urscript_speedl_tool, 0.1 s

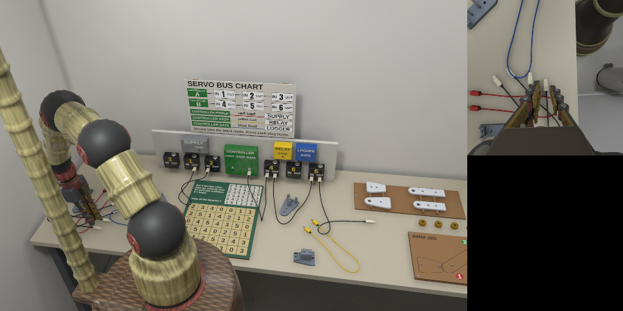R -597 1202 1142, 17 98 -4, -20 0 -98, 21. Base. Camera 1264, -3 63 77, 100 5 0

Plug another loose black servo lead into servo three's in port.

speedl(in_tool([0.000, 0.000, 0.000, 0.00, 0.00, 0.00]), a=5)
rq_move(215)
set_base([0.000, 0.000, 0.00])
